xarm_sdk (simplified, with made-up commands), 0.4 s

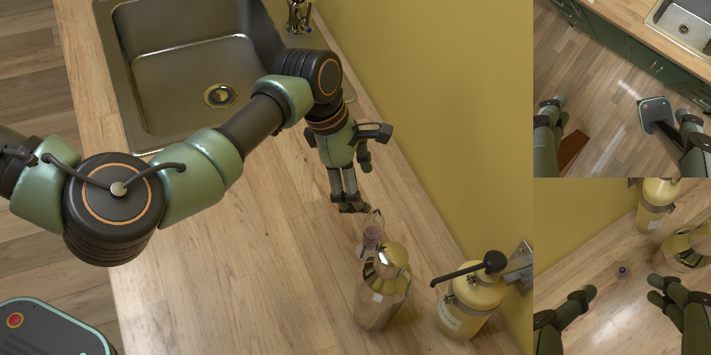R 420 -718 203, 8 -41 -91, -98 -18 0, 62, tips 0 -40 146, 12 39 147, -12 39 146. L 331 325 527, 32 -1 -95, -23 -97 -7, 126, tips 0 75 145, 12 -74 147, -12 -74 147. Camera -120 -820 966, 52 26 -81, 44 -90 0
right.set_servo_cartesian([419.6, -717.8, 202.5, 179.9, -24.9, -79.4])
right.set_gripper_position(415)
right.move_thumb(0.0, -40.0, 145.5)
right.move_index(11.5, 38.5, 146.9)
right.move_middle(-11.5, 38.8, 146.4)
left.set_servo_cartesian([331.4, 324.7, 526.6, -175.8, -18.3, -14.9])
left.set_gripper_position(850)
left.move_thumb(0.0, 75.2, 145.4)
left.move_index(11.5, -74.1, 146.5)
left.move_middle(-11.5, -74.1, 146.5)

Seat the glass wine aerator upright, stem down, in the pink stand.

right.set_servo_cartesian([418.6, -713.8, 208.4, 179.9, -24.7, -79.4])
right.move_thumb(0.0, -40.6, 145.5)
right.move_index(11.5, 39.3, 146.8)
right.move_middle(-11.5, 39.2, 146.4)
left.set_servo_cartesian([331.7, 324.4, 526.7, -175.8, -18.4, -14.9])
